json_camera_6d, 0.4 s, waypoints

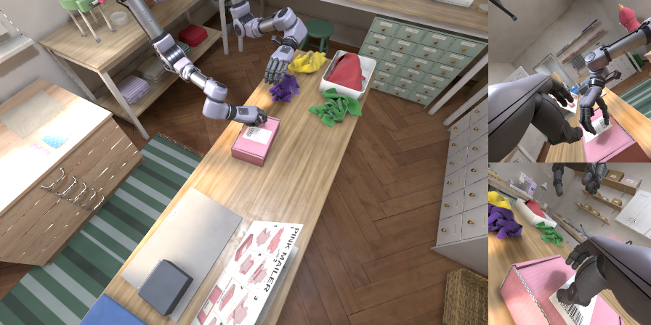R 55 -182 985, 42 36 83, 90 -28 -33, 50, tips 15 15 124, 23 80 125, 5 79 125, -11 40 66, -27 37 59. L 111 -342 908, -25 85 46, 39 -35 85, 51, tips 15 -14 124, 23 -79 125, 5 -80 125, -14 -80 122, -35 -80 109. Base. Camera 1669, -2 -50 -87
{"right": {"position": [0.055, -0.182, 0.985], "rotation": [-0.118, -0.889, 0.442, 0.900, -0.284, -0.330], "gripper": 0.050, "thumb": [0.015, 0.015, 0.124], "index": [0.023, 0.080, 0.125], "middle": [0.005, 0.079, 0.125], "ring": [-0.011, 0.040, 0.066], "little": [-0.027, 0.037, 0.059]}, "left": {"position": [0.111, -0.342, 0.908], "rotation": [-0.886, -0.392, 0.247, 0.392, -0.350, 0.851], "gripper": 0.051, "thumb": [0.015, -0.014, 0.124], "index": [0.023, -0.079, 0.125], "middle": [0.005, -0.080, 0.125], "ring": [-0.014, -0.080, 0.122], "little": [-0.035, -0.080, 0.109]}, "base": [0.000, 0.000, 0.000]}

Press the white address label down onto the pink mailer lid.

{"right": {"position": [0.000, -0.192, 0.931], "rotation": [-0.068, -0.874, 0.481, 0.912, -0.250, -0.326], "gripper": 0.050, "thumb": [0.015, 0.014, 0.124], "index": [0.024, 0.080, 0.126], "middle": [0.005, 0.079, 0.125], "ring": [-0.011, 0.040, 0.066], "little": [-0.027, 0.037, 0.059]}, "left": {"position": [0.111, -0.342, 0.907], "rotation": [-0.886, -0.391, 0.247, 0.392, -0.350, 0.851], "gripper": 0.051, "thumb": [0.015, -0.014, 0.124], "index": [0.023, -0.079, 0.125], "middle": [0.005, -0.080, 0.125], "ring": [-0.014, -0.080, 0.121], "little": [-0.035, -0.080, 0.109]}, "base": [0.000, 0.000, 0.000]}
